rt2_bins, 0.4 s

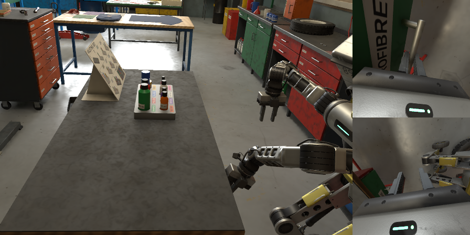R 290 -257 885, 0 -1 -100, -100 1 0, 40. L 511 3 678, 49 0 -87, -87 1 -49, 13. Base. Camera 803 892 1474, -8 -89 -46, -100 6 6

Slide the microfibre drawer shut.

0 128 128 128 128 128 128 162 122 128 128 128 128 128 255 128 128 128
